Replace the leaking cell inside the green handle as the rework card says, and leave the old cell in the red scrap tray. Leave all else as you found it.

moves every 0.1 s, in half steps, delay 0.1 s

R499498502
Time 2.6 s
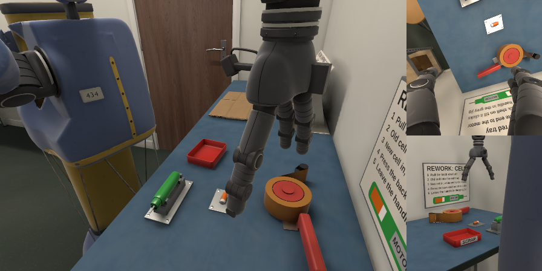C529 R523551314500600501567500574152t500408677i515590678m485590678e416460298

hold
hold
R500496504
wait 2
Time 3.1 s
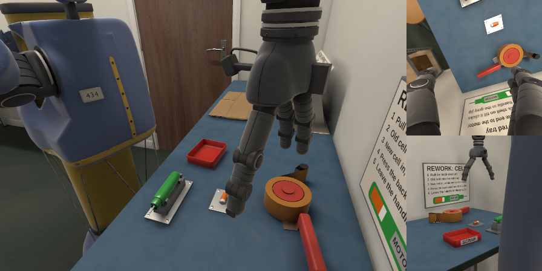C529 R523551314500600501567500574152t500408677i515590678m485590678e416460298

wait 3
R498498504500498500500t500501500i500499500m500499500
R485500508500488500500t500509500i500491500m500491500e489486504
R471504515500476500500t500512500i500488500m500488500e475468510
R462502520500466500500t500511499i500489499m500489499e467454518
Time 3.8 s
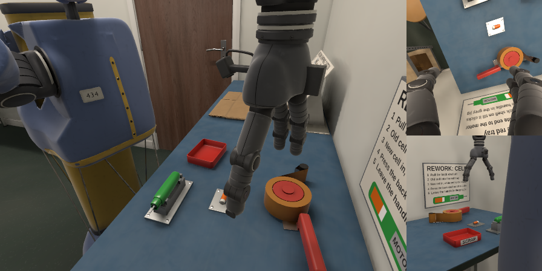C529 R521552314499600501562500578147t500414677i515584679m485584679e414458298

R457504521501460503500t500508499i500490499m500490499e466446526
R453506520501460503500t500506500i500489500m500489500e465450523
R455506521501460503500t500506500i500488500m500488500e467472509
R453506520501460503500t500506500i500488500m500488500e468486498
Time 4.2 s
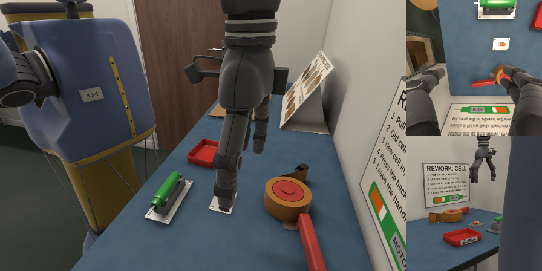C529 R511554318498600500536501593122t500425677i515570678m485570678e407447303

R453508520501460503500t500507500i500488500m500488500e469492494
R455506521501460503500t500508500i500488500m500488500e471492495
R456504523501460503500t500509500i500488500m500488500e473492496
R454506522501460503500t500509500i500488497m500488497e473492496
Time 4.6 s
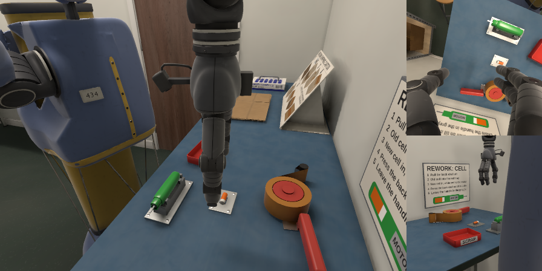C529 R501556322496600500506500600098t500434677i515555678m485555678e399443303

R454506522501460503500t500509500i500488491m500488491
R455506521499460502500t500510500i500487485m500487485
R455506521498460504500t500510500i500488486m500488486
R454506522498460504500t500511495i500489491m500489491e477504489
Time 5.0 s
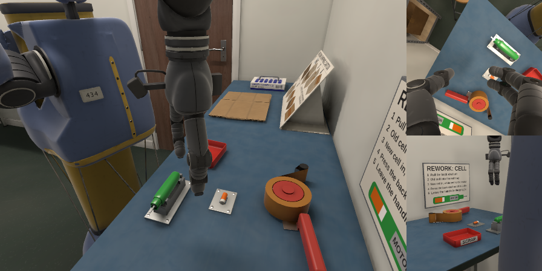C529 R491558326495600498474501597068t500446677i515537666m485537666e392441303

R454506522498460504500t500512489i500497497m500497497
R453508520501460503500t500512484i500497499m500497499
R455506521501460503500t500512487i500498500m500498500
R454506522498458504500t500509493
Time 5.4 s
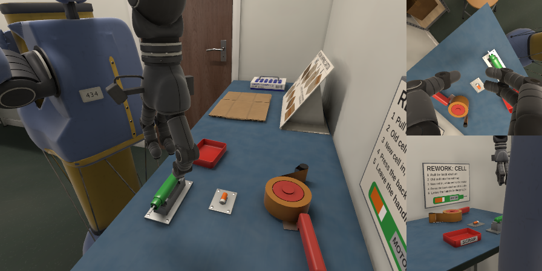C529 R480560330495600496446500584045t500462663i515530660m485530660e386441301

R454506522498460504500t500503501i500498499m500498499e472492502
R455506521499460502500i500494498m500494498e469492501
R455506521499460502500t500499499i500499500m500499500
R454512522497460501500t500502498
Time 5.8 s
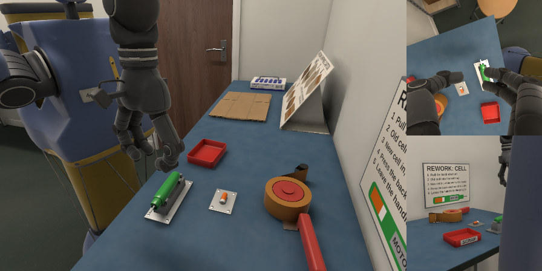C529 R470562335495600493422500563036t500467661i515526659m485526659e379439302

R455522521497460501500t500503498
R463538518499466502500
R471554515499474502500i500501500m500501500e504522482
R481566511499484502500e518526480
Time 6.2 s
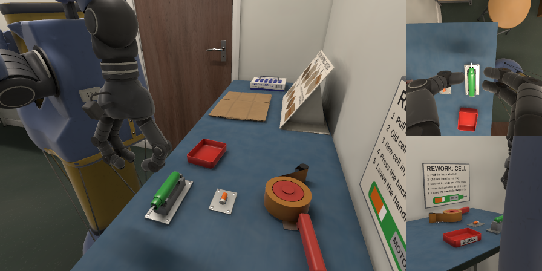C529 R461569338497599490408501539035t500470659i515527660m485527660e375440300

R489568508500492500500e527534475
R496558505e526534477
R496542503500500500500
R498520504
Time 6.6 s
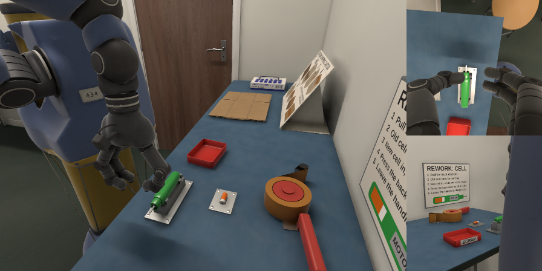C529 R459583339497599490406500533035t500470659i515528660m485528660e381445296

hold
hold
hold
hold
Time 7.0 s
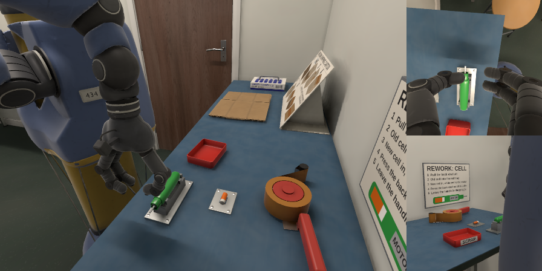C529 R459585339497599490406500534035t500470659i515528660m485528660e382447295

hold
R501496503
hold
R500496504
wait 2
R501498503
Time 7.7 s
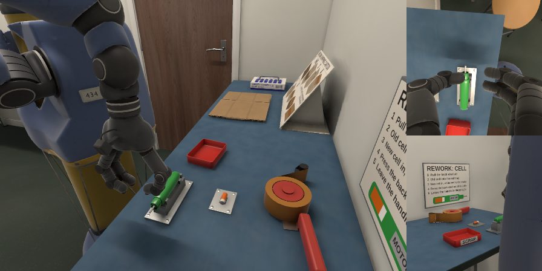C529 R459584339497599490406500534035t500470659i515528660m485528660e382447295

R497510501497500501500
R493530497492500503500
R493544497491500505500
R494546499492500503500e543518498
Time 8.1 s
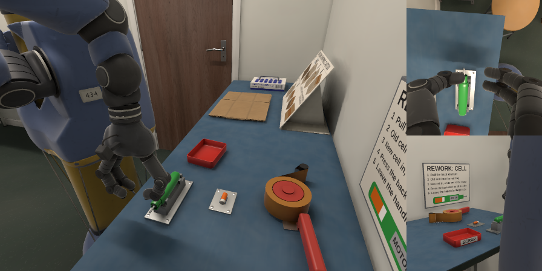C529 R458589338495599487406500534035t500470659i515528660m485528660e386448295

R496536505e535516501
R500520513
R503508517498500499500
R503502517
